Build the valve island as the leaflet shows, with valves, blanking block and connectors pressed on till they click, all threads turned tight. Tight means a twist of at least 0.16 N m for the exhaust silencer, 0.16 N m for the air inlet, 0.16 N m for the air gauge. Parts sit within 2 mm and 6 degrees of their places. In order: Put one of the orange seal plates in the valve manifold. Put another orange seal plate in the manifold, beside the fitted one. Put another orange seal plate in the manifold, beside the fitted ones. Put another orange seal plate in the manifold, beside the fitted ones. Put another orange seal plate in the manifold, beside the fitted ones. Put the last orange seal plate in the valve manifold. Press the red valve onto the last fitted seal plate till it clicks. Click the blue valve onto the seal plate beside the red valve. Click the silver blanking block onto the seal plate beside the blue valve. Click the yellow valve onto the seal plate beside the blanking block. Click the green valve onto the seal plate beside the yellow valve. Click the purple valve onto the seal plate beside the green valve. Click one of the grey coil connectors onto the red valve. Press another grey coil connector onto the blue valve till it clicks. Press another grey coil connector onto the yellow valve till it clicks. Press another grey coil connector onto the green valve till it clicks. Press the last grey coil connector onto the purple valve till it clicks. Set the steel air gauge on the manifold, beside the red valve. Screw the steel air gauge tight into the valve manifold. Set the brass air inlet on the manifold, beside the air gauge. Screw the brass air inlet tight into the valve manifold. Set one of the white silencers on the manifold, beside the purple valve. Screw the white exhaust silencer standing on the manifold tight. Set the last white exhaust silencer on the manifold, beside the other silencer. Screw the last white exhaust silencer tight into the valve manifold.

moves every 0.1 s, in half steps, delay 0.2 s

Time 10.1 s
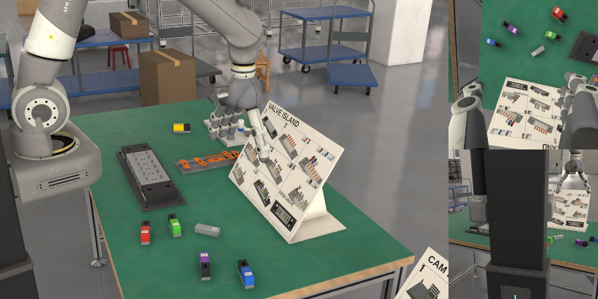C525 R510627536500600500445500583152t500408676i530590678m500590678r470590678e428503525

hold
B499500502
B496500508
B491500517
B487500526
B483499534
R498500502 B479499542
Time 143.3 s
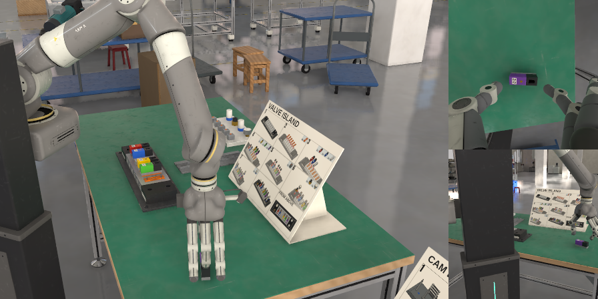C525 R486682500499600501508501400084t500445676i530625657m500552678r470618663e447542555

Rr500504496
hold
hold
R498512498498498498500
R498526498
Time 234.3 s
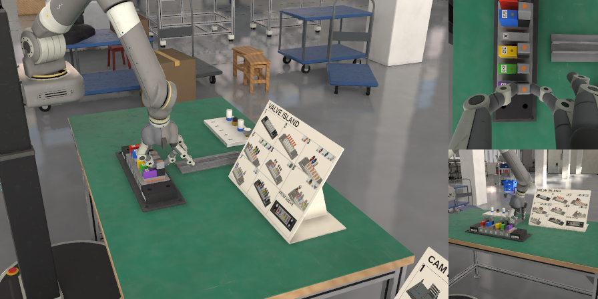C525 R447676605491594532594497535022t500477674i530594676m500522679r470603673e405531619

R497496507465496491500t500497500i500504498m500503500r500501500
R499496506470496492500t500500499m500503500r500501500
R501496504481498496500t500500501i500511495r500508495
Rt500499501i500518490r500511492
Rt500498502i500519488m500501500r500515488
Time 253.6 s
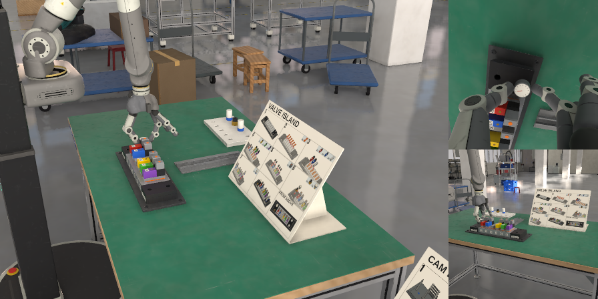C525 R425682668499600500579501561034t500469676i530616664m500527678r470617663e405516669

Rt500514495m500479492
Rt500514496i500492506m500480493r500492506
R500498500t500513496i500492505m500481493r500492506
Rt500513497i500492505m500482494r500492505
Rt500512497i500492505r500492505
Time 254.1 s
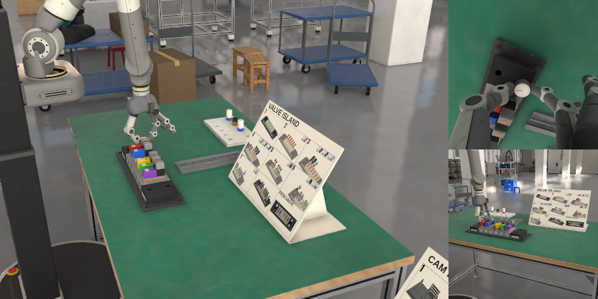C525 R425682668499600500574501568028t500472675i530614665m500523677r470615664e405516668

R500498500i500493504m500483494r500492505
R500498500t500511497i500493504m500484495r500492505
Rt500509497i500494504m500486495r500493504
Rt500508498i500495503m500487496
R500498500i500494503m500489496
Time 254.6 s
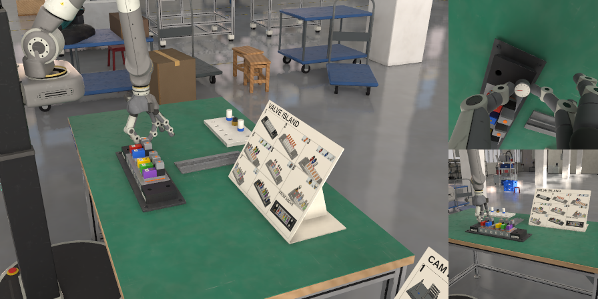C525 R425682668499600500574501568028t500472675i530603672m500523677r470603673e405516668

Rt500507498m500489497r500498501
R500498500500526500500m500490497r500498501
R500498498500574500500t500506498i500498501m500491497
R500498498500606500500
R500498498500614500500m500491497r500499500
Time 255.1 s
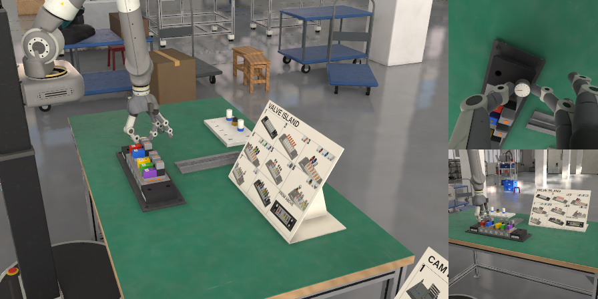C525 R425682668499600500579501561029t500471676i530596676m500523678r470598675e405516669

R500498498500614500500
R500498498500614500500r500499500
R500498500500586500500t500503499m500496499
R500498500500538500500t500501500m500500501r500501500
R500498500500484500500t500499500m500501500r500501500
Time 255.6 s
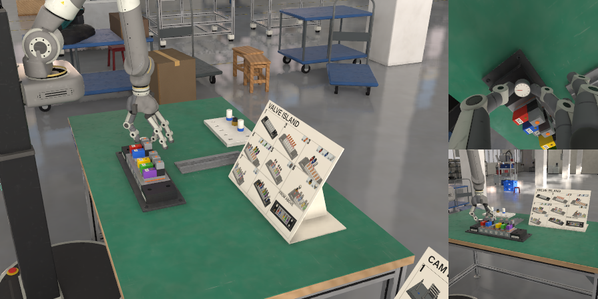C525 R425682667499600501591501460029t500471676i530594676m500523678r470596676e405516673

R500500500500432500500t500497500m500502500
R500500500500402500500t500496500m500503499
R500500502500394500500
R500500502500396500500t500499500i500510495m500504500r500509495
R500500500500396500500i500517491r500516490
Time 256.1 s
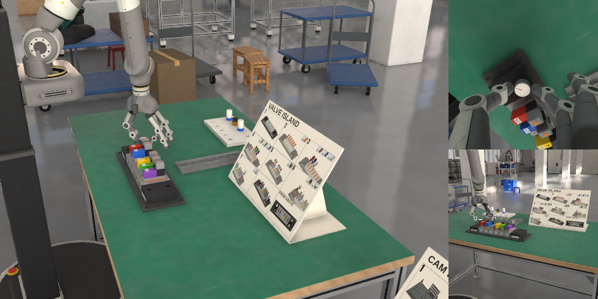C525 R425682667499600500599501486034t500468676i530594676m500526678r470597676e405516672

R498500500500396500500t500502500i500528482m500498500r500525482
R498500500500396500500t500505499i500518488m500492498r500516489
R498500502500420500500t500505500i500513490m500496500r500513490
R500500500500464500500t500503500m500497500r500505496
R500500500500518500500t500510497i500498501m500486496r500497502
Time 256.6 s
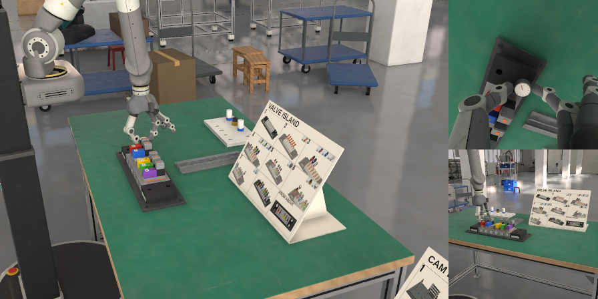C525 R425682668500600500564500577034t500468676i530619662m500526677r470619661e405516667

R502500500500570500500t500517494i500493506m500474490r500493506
R500500500500598500500i500492506m500476490r500492506
R500500498500606500500t500515495i500492506m500479492r500492506
R500500498500606500500t500513497i500492506m500482494r500492506
R500500498500604500500t500511497i500492505m500484495r500492505
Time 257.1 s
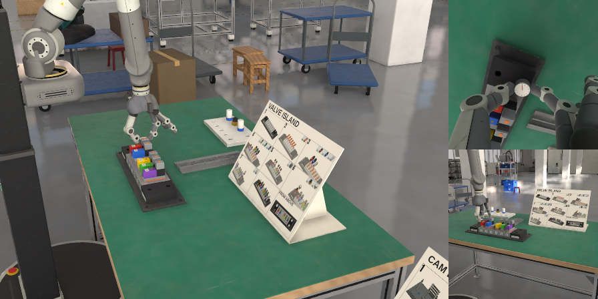C525 R425682668500600500577500564027t500472675i530619662m500523677r470619662e405516668

R500500498500604500500t500510497i500492505m500486495r500492505e499502525
R500500500500604500500t500509498i500492505m500487496r500492505
R500500500500580500500t500505499i500499501m500493498r500499501
R500500500500534500500t500501500i500505497m500499500r500504497
R500500500500482500500t500499500m500501500
